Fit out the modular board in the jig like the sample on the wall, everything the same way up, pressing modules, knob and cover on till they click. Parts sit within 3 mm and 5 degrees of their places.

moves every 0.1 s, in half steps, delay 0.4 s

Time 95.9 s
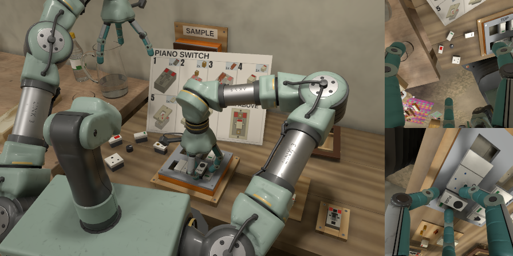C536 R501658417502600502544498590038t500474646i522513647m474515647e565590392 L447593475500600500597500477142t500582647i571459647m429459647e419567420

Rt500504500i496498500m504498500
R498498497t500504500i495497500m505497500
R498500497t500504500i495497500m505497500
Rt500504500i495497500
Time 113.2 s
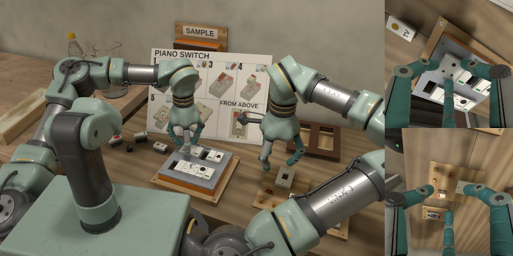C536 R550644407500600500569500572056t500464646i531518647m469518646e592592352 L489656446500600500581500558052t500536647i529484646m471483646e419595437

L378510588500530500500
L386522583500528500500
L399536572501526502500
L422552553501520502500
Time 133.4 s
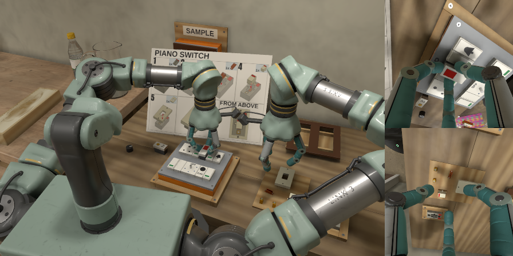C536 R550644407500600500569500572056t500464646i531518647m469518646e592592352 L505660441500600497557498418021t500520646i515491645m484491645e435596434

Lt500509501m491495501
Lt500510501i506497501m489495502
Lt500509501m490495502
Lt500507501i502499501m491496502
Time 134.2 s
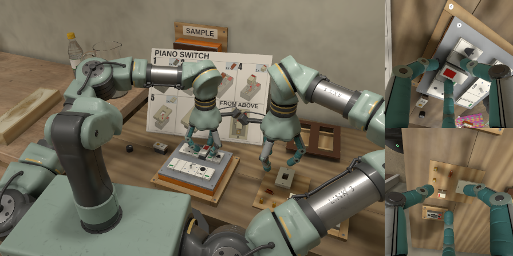C536 R550644407500600500569500572056t500464646i531518647m469518646e593592352 L506660441500600498557498418041t500531646i524486646m477486645e435596434

Lt500499501
Lt500498501
L495500496t500495500i496502500m499500502
L493484493t500493499m503502501
L491468489t500492499i496503500m504503500
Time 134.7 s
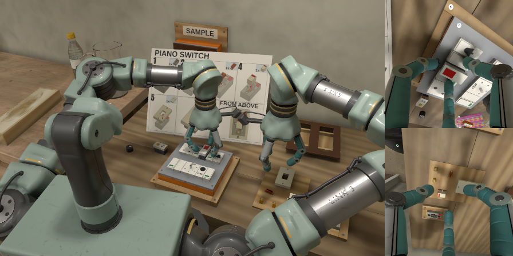C536 R550644407500600500569500572056t500464646i531518647m469518646e592592352 L506660441500600498557498418046t500534647i525485647m473485646e436596434

L490466485503500501500t500493499i496503500m505503500
L492476484504500500500t500494500i496503500m506503500
L494490487504500500500t500495500i495502500m505503500
L496496493504500500500t500495500i495502500m505503500
Lt500495500i495502500m505503500
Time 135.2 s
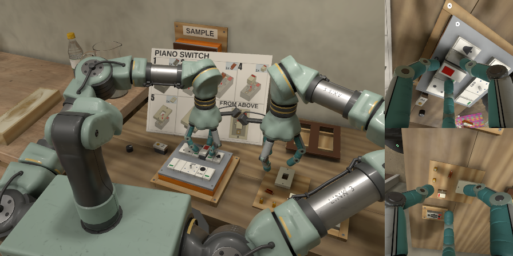C536 R550644407500600500569500572056t500464646i531518647m469518646e592592352 L505657440500600498557498418037t500527647i521488647m476486647e435593433

L498498501t500495500i496503500m505503500
Lt500495500i495503500m505503500
L500500500t500495500i495503500m506503499
Lt500495500i495503500m506503500
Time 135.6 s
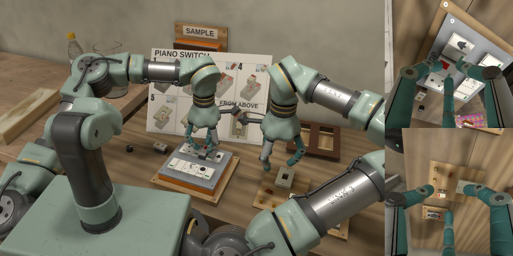C536 R550644407500600500569500572056t500464646i531518647m469518646e592592352 L505655438500600500557500418024t500520647i516490647m482489647e434592433

L499502498t500495500i495503500m505503500
Lt500495500i495503500m505503500
L496500498t500495500i495503500m505503500
L496504498t500495500i496503500m505503500
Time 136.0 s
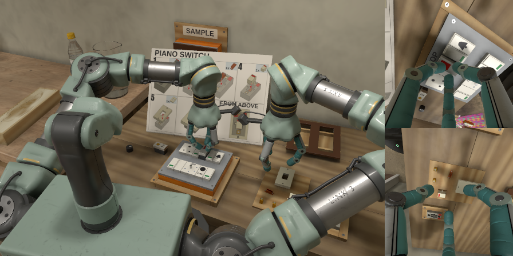C536 R550644407500600500569500572056t500464646i531518647m469518646e592592352 L505656439500600500557500418011t500514647i511493647m488493647e435592433

L496508498t500497498i495503497m505503497
L496510498t500494497i491505495m508505495
L495512496i492504496m507504496
L495516496i493504497
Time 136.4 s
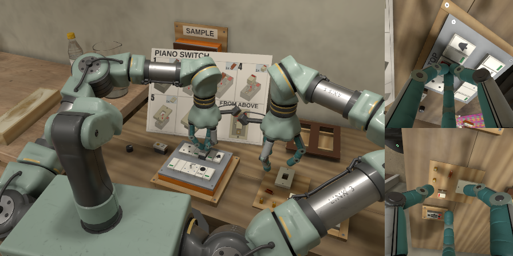C536 R550644407500600500569500572056t500464646i531518647m469518646e592592352 L505656439500600500557500418001t500509647i507496647m492495647e435592433

L495522496t500491496i488507494m512506494
L496526498t500481489i476513482m523513483
L495528496t500473482i467519470m532518471
L497534495t500473481i467519469m532518470
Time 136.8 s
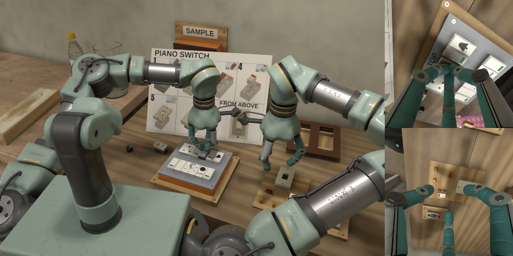C536 R550644407500600500569500572056t500464646i531518647m469518646e592592352 L505657439500600501557501418000t500508647i506497647m493497647e434593433

L495538496t500474482i468518470m532518471
L496530498
Li468518471
hold
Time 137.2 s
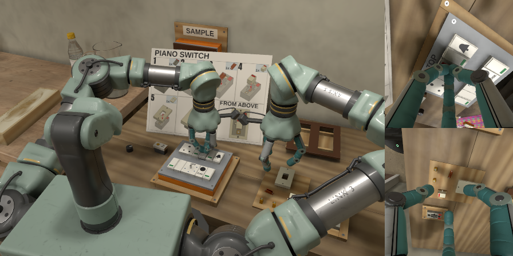C536 R550644407501600500569500572056t500464646i531518647m469518646e593592352 L505660438500600501557501418000t500506646i505497647m495497646e434595434

hold
L496518498t500479485i472516476m527516476
L494502499t500498495i491505491m509505491
L483476503t500520500i516491499m485491499
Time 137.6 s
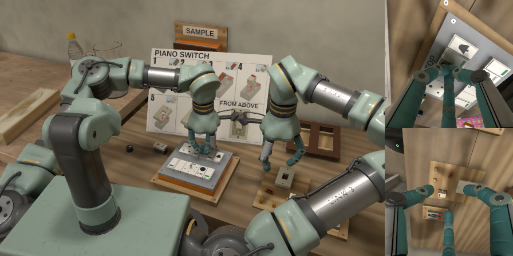C536 R550644407501600500569500572056t500464646i531518647m469518646e592592352 L504660438501600501558501418000t500506646i505497646m495497646e434595434

L464452511t500527501i524485501m476485501
L425440523i523486502
L389454534m485491502
L362476546500498500500
L353490552
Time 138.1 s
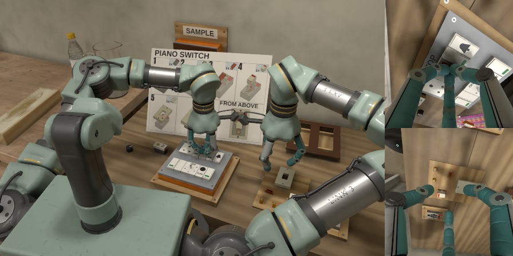C536 R550644407500600500570500572056t500464646i531518647m469518646e592592352 L503658439500600500557501418020t500521646i514492645m486492645e433593434

L351498553
L352500550
L352508550500498500500
L354516549
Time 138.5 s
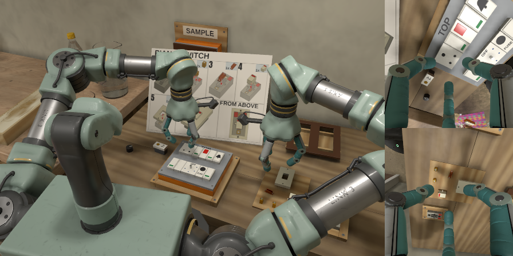C536 R550644407500600500569500572056t500464646i531518647m469518646e592592352 L483653446500600501558500418051t500534647i529483647m471483647e413589436

L363534548
L377550544
L407566532
L437572520
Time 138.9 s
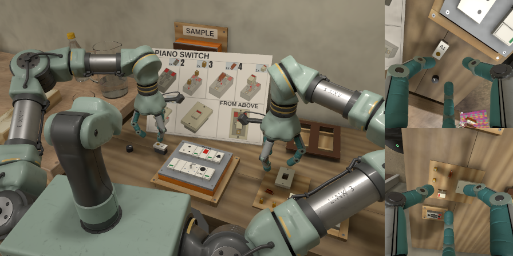C536 R550644407500600500570500572056t500464646i531518647m469518646e593592352 L462653454500600500558500419051t500534647i529483647m471483647e396590436

L469560507
L487544501
L497522499
hold
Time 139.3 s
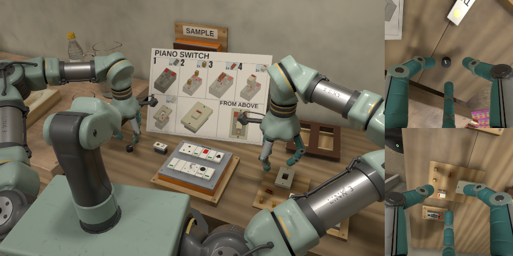C536 R550644407501600500569500572056t500464646i531518647m469518646e593593352 L442663461501600500559500419051t500534647i529483647m471483647e377597434

hold
hold
L501508497t500496500i496502500m504503500
L500518496t500495500m505503500
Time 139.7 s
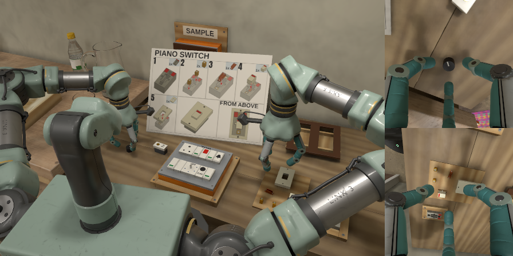C536 R550644407500600500570500572056t500464646i531518647m469518646e593592352 L440669462500600500559500419051t500534647i529483647m471483647e376600435

L500524496t500495500i496502500
L498522497t500495500i496502500m505503500
Lt500495500i496502500m505503500
L499504498t500495500i496502500m505503500
Lt500495500i496503500m505503500
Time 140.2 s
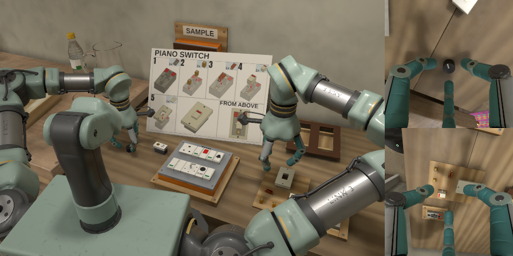C536 R550644407501600500569500572056t500464646i531518647m469518646e593592352 L441671462500600501559500419044t500530647i526485647m474485647e376601435

Lt500495500i496503500m505503500
Lt500495500i496503500m505503500
Lt500495500i496502500m505503500
Lt500495500i496502500m505503500
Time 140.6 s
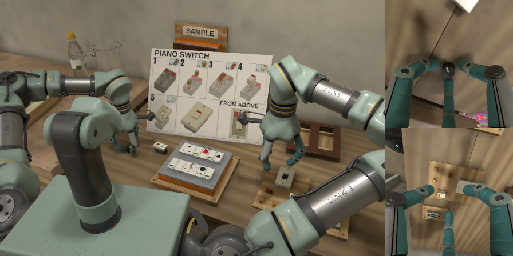C536 R550644407501600500569500572056t500464646i531518647m469518646e593592352 L440674462500600500559500419033t500524647i522487647m480488647e376603436

Lt500495500i496502500m505503500
Lt500499499i498501499m503501498
Lt500490494i487508492m514508491
L499490498t500480488i475514483m525515481
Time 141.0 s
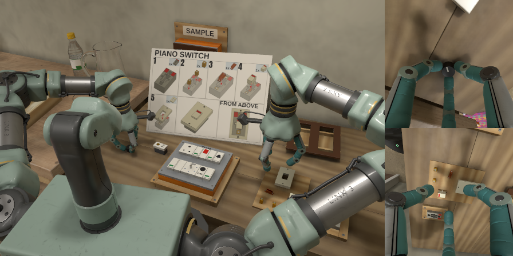C536 R550644407501600500569500572056t500464646i531518647m469518646e593592352 L440674462500600500559500419022t500518647i518490647m485491647e376603436

L499476498t500474484i469518477m531519475
L508448490500494500500t500475485i470517478m530518476
L523422481500486500500
L550406459500472500500m529518477
L580408439500460500500
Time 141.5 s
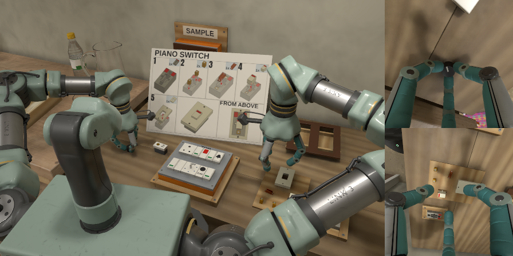C536 R550644407501600500569500572056t500464646i531518647m469518646e593592352 L440673462500600500559500419017t500516646i516491646m488492646e376602436

L606424420500450500500
L623446407500444500500
L631464400500442500500
L632480399500442500500
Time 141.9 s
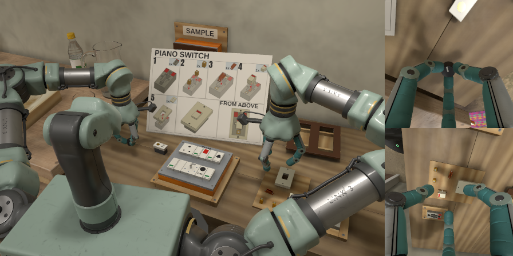C536 R550644407501600500569500572056t500464646i531518647m469518646e593592352 L445661458500600500566500425016t500516646i516492645m488492646e380595434

L631490400499442498500e629486502
L626496403499444498500
L613498413499452498500
L598500423499464498500
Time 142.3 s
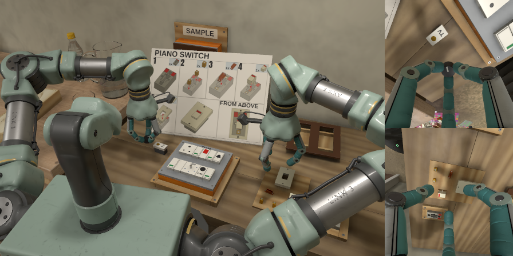C536 R550644407501600500569500572056t500464646i531518647m469518646e593592352 L465653443500600501586501449016t500516646i516492645m488492646e398589435

L571506444499478498500
L543514464
L518516484
L503512493
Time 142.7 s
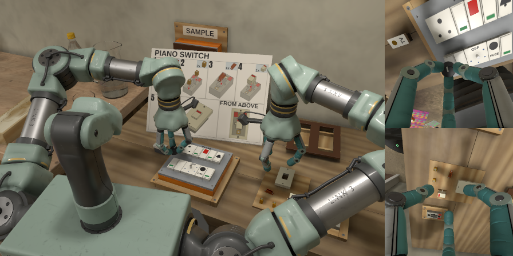C536 R550644407500600500569500572056t500464646i531518647m469518646e593592352 L484652429499600500597501474016t500516646i516492645m488492646e414587435

hold
hold
Li470516478m528519477
hold
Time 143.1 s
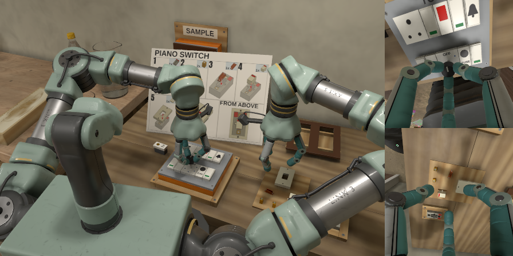C536 R550644407500600500569500572056t500464646i531518647m469518646e592592352 L494654422500600500599500483016t500516646i516492645m488492646e425589434

hold
L497498499
hold
L496498500
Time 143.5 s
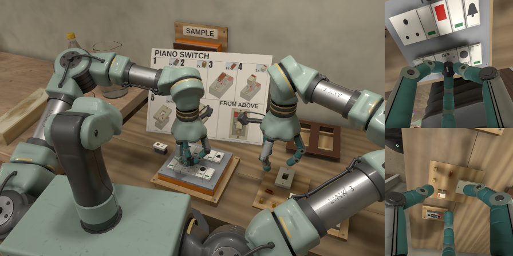C536 R550644407500600500569500572056t500464646i531518647m469518646e593592352 L494655422500600500599500483016t500516646i515491645m488493646e425589434

hold
hold
hold
L499498498
hold
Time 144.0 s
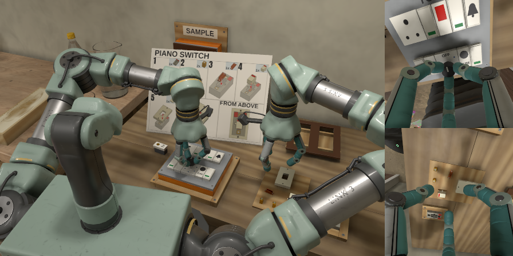C536 R550644407500600500569500572056t500464646i531518647m469518646e592592352 L494655422500600500599500483016t500516646i515491645m487493646e425589434

hold
L499502498501500502500
L498508497502500503500
L498510497i471518478
L498510497
L497510499
L497508499
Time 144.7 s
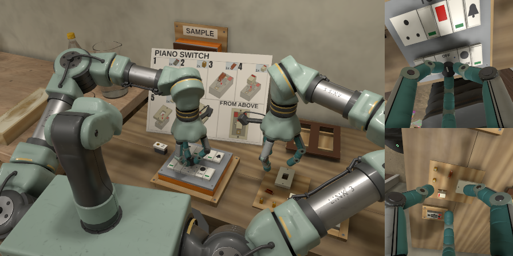C536 R550644407500600500569500572056t500464646i531518647m469518646e593592352 L494655422499600500599501483016t500516646i515491645m487493646e425589434

L497508499
L499506498
hold
hold
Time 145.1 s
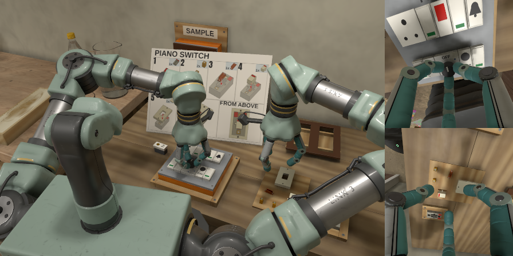C536 R550644407500600500569500572056t500464646i531518647m469518646e593592352 L494657422498600501599502483016t500516646i515492645m487493646e426590434

hold
hold
hold
hold
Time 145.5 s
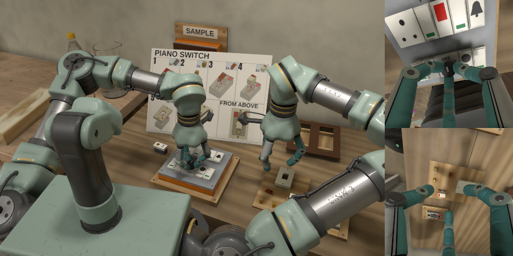C536 R550644407500600500569500572056t500464646i531518647m469518646e592592352 L494659422498600501599502483016t500516646i515492645m487493646e426591434

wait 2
Lt500487494i484509491m516510491
Lt500501500i499500500m501500500
Lt500502500i501499500m499499500
L498498497t500503500i502499500m498499500
Lt500503499i503499499m497499499
Lt500507500i506497500m492496500
L499498498i507496501m492495500
Lt500505501i504497501
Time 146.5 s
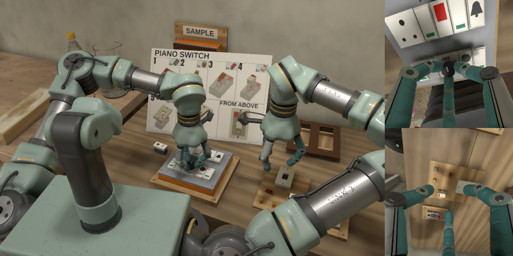C536 R550644407500600500569500572056t500464646i531518647m469518646e593592352 L494659422498600501599502483021t500519646i517490646m485491647e426591434

Lm497498500
Lt500502500
Lt500501500
hold
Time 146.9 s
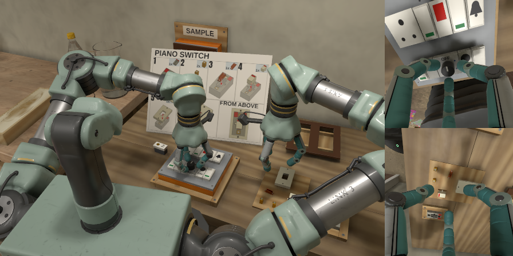C536 R550644407500600500570500572056t500464646i531518647m469518646e593592352 L494659422498600501599502483036t500525646i523487646m478487646e426591434

hold
L497480499t500496500i496502500m504502500
L497466499
L497464499t500496500i496503500m504502500
L497478499499500498500t500496500i496503500m504502500
Lt500496500i496503500m504502500
Lt500496500i496502500m504503500
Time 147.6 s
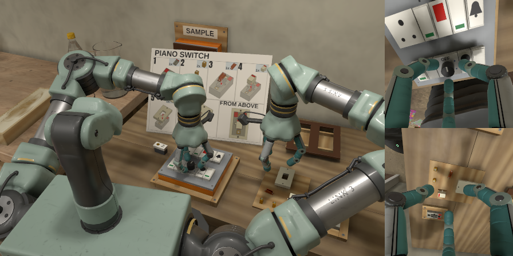C536 R550644407500600500569500572056t500464646i531518647m469518646e592592352 L494658422498600501599502483034t500525646i522487647m478487646e426590434

L497500499499500498500t500496500i496502500m504503500
Lt500496500i496502500m504503500
L498502497t500496500i496502500m504502500
Lt500496500i496503500m504502500
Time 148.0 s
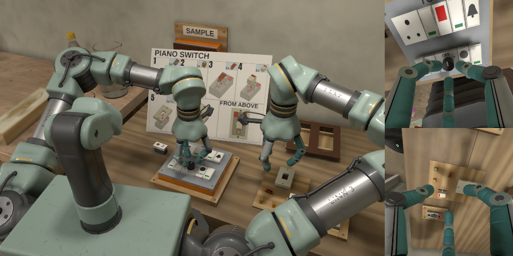C536 R550644407500600500569500572056t500464646i531518647m469518646e592592352 L494654422499600500599501483024t500520646i517490647m483490646e425589433

L499502498t500496500i496503500m504502500
L497502499t500496500i495503500m504503500
L497506499t500496500i495502500m504503500
L496512498t500496500i495502500m505503500
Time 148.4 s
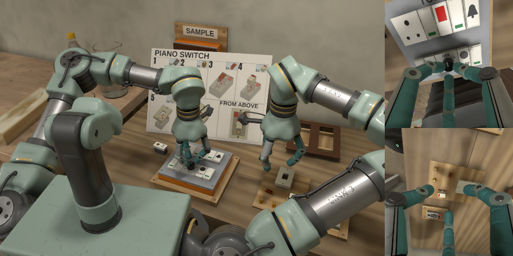C536 R550644407500600500569500572056t500464646i531518647m469518646e592592352 L494655422500600500599500483014t500515646i513492647m487493647e425589434

L496518498t500496501i495503500m505502500
L496520498t500496500m504502500
L497528499t500495500i497501500
L497534499t500495497i495502497m506502497
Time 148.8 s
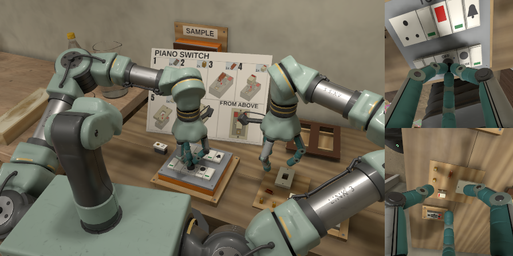C536 R550644407500600500569500572056t500464646i531518647m469518646e593592352 L494655422500600500599500483005t500511646i509495647m491495647e425589434

L497534499t500485492i483509489m517509489
Lt500476484i472515478m528515478
Lt500472481i468518472m532518472
hold
